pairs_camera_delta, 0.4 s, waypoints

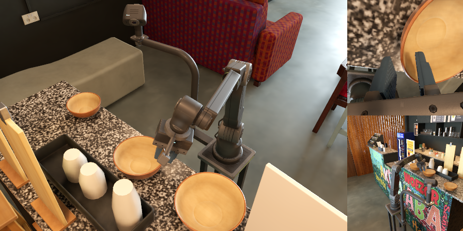R -25 109 837, -32 68 66, -94 -32 -13, 30. Camera 705, 0 -75 -67

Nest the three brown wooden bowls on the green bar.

position x=-4 y=+9 z=+8 rotation rx=-0.1 ry=-0.1 rz=+0.1 grip=-30
